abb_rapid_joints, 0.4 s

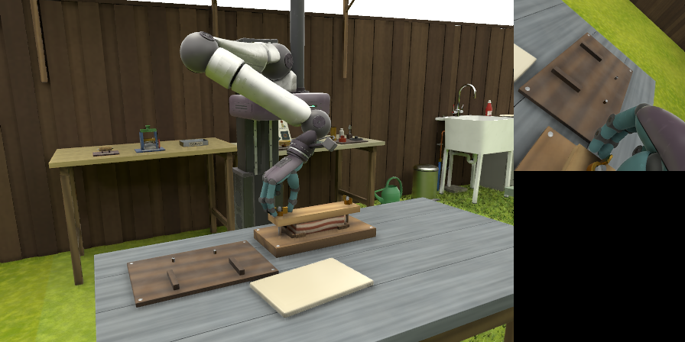R joints 59 89 54 116 56 -90 -25, 407 -156 97, 1 0 -100, 3 -100 0, 35, tips 12 21 124, 24 71 125, 9 71 125, -10 41 64, -21 39 59. Torso joints 889. Base. Camera 1225 -573 397, -90 39 -21, 40 92 -2
MoveAbsJ [59.4,88.7,54.4,115.7,55.6,-90.2,-25.5], vmax, fine, tool0;
g_MoveTo 34.9;
Set_thumb [11.9,21.2,123.8];
Set_index [23.6,71.3,125.0];
Set_middle [9.5,71.0,124.7];
Set_ring [-9.8,41.5,63.9];
Set_little [-21.4,39.4,58.5];
Set_torso [888.8];
Set_base [0.0,0.0,0.0];

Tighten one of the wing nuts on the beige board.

MoveAbsJ [61.2,82.8,54.9,123.0,51.9,-86.3,-34.1], vmax, fine, tool0;
g_MoveTo 37.3;
Set_thumb [15.7,20.5,124.1];
Set_index [23.5,71.9,124.9];
Set_middle [5.4,73.3,124.7];
Set_ring [-9.8,40.5,65.5];
Set_little [-21.0,39.5,58.9];
Set_torso [887.6];
Set_base [-0.4,-0.1,-0.1];
